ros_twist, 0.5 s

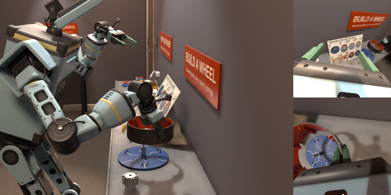R 546 -293 163, 39 17 -90, 42 -91 1, 6. L 382 400 444, 80 -43 -42, -48 -88 0, 110. Camera 496 -1443 630, -1 96 -27, 100 1 0

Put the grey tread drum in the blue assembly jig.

right_twist: {linear: {x: -0.025, y: 0.097, z: -0.132}, angular: {x: 0.00, y: 0.01, z: 0.27}}
right_gripper: {position: 0.000}
left_twist: {linear: {x: 0.000, y: 0.000, z: 0.000}, angular: {x: 0.00, y: 0.00, z: 0.00}}
left_gripper: {position: 0.110}
